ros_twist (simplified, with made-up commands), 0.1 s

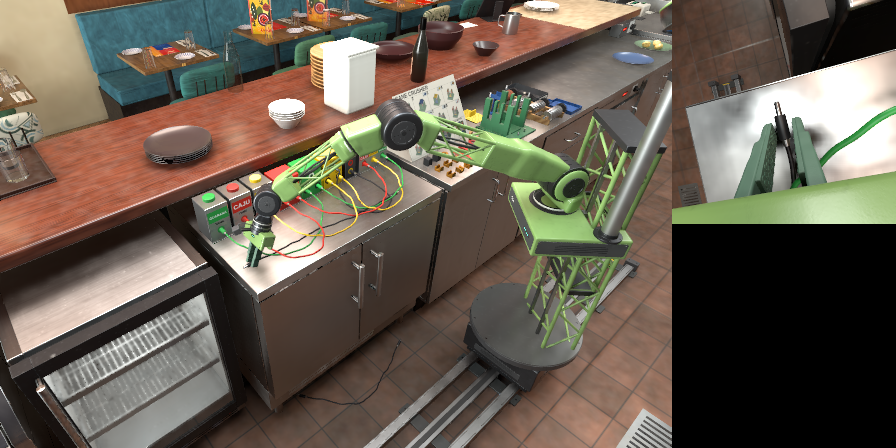R 1134 350 872, 28 28 -92, 70 -71 0, 21. Base. Camera 760 1443 1913, 6 -79 -61, -100 -7 -1

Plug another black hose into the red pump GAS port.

twist: {linear: {x: 0.000, y: 0.000, z: 0.000}, angular: {x: 0.00, y: 0.00, z: 0.00}}
gripper: {position: 0.000}
cmd_vel: {linear: {x: 0.000, y: 0.000}, angular: {z: 0.00}}
